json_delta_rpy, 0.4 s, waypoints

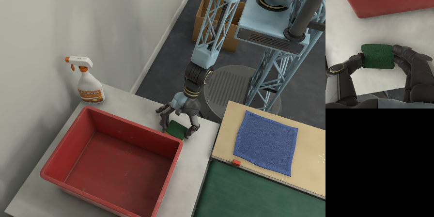R 274 680 29, 9 42 -90, 98 -21 0, 74, tips 0 -53 176, 30 42 178, 0 44 179, -30 118 163. Camera 163 1218 1014, 17 -52 -84, -93 -37 3

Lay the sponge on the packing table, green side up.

{"arm": {"position": {"x": -5.1, "y": -42.3, "z": -0.1}, "rotation": {"roll": -0.2, "pitch": 0.1, "yaw": 0.0}, "grip": 0.38, "thumb": {"thumb_x": 0.0, "thumb_y": 4.3, "thumb_z": 0.1}, "index": {"index_x": 0.0, "index_y": -2.3, "index_z": -0.1}, "middle": {"middle_x": 0.0, "middle_y": -5.3, "middle_z": -0.9}, "ring": {"ring_x": 0.0, "ring_y": -1.7, "ring_z": 1.6}}}
